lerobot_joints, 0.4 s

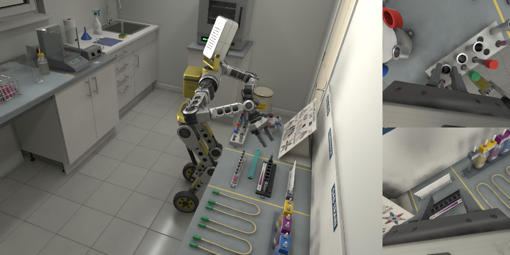R joints 102 100 -86 113 -116 73 44, 419 -546 1050, 61 -35 -71, -50 -87 0, 64. L joints 71 12 -82 114 -115 90 41, 331 -62 875, 13 -21 -97, -84 -54 0, 25. Torso joints 369. Base. Camera 210 -1793 1886, -12 83 -55, 98 19 6
{"right_j1.pos": 102.2, "right_j2.pos": 100.1, "right_j3.pos": -85.6, "right_j4.pos": 113.1, "right_j5.pos": -116.0, "right_j6.pos": 72.6, "right_j7.pos": 43.7, "right_grip.pos": 58, "left_j1.pos": 71.3, "left_j2.pos": 12.0, "left_j3.pos": -82.5, "left_j4.pos": 113.9, "left_j5.pos": -114.7, "left_j6.pos": 89.5, "left_j7.pos": 41.0, "left_grip.pos": 23, "t1.pos": 369.2, "forward.pos": 0.0, "left.pos": 0.0, "turn_left.pos": 0.0}

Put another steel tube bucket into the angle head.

{"right_j1.pos": 102.2, "right_j2.pos": 100.1, "right_j3.pos": -85.6, "right_j4.pos": 113.1, "right_j5.pos": -116.0, "right_j6.pos": 72.6, "right_j7.pos": 43.7, "right_grip.pos": 58, "left_j1.pos": 73.8, "left_j2.pos": 11.7, "left_j3.pos": -79.6, "left_j4.pos": 114.6, "left_j5.pos": -111.2, "left_j6.pos": 91.7, "left_j7.pos": 41.2, "left_grip.pos": 16, "t1.pos": 369.3, "forward.pos": -0.1, "left.pos": 0.0, "turn_left.pos": 0.0}
